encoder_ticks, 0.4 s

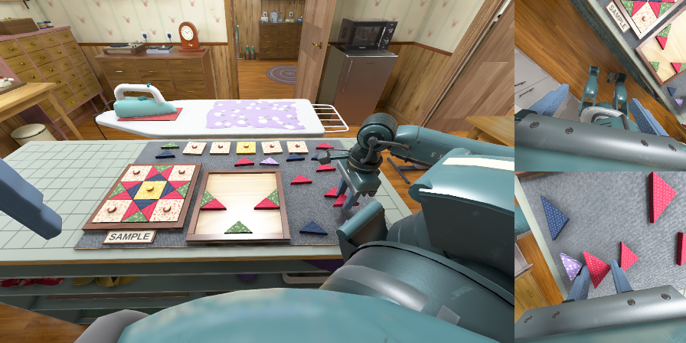R joints 106 115 -111 134 -100 90 -38, 231 -433 60, 0 0 -100, 85 -52 0, 36. L joints 146 37 -100 120 -40 90 -101, 269 106 332, 0 0 -100, 0 -100 0, 110. Torso joints 396. Base. Head -35 43. Camera 97 -48 470, 60 -42 -68, -58 -82 0
3254,3357,780,3573,913,3068,1613,36,3705,2465,909,3414,1593,3072,903,110,396,0,0,2048,1648,2537

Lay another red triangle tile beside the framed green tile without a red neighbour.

3237,3159,788,3626,954,3042,1509,32,3705,2466,908,3415,1592,3072,903,110,396,0,0,2048,1649,2537
